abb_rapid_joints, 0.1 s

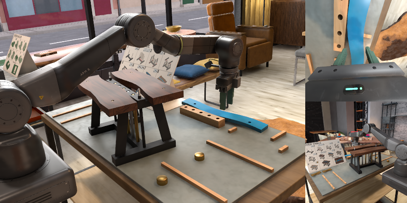R joints 4 78 20 3 82 70, 814 -108 83, 0 6 -100, 96 26 1, 55. Torso joints 492. Base. Camera -71 -845 532, 55 76 -35, 79 -61 -8
MoveAbsJ [4.3,77.9,20.1,3.4,82.3,69.9], vmax, fine, tool0;
g_MoveTo 54.8;
Set_torso [491.9];
Set_base [0.0,0.0,0.0];

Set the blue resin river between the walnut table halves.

MoveAbsJ [4.2,78.9,20.4,3.4,80.8,70.0], vmax, fine, tool0;
Set_base [0.0,0.2,0.0];
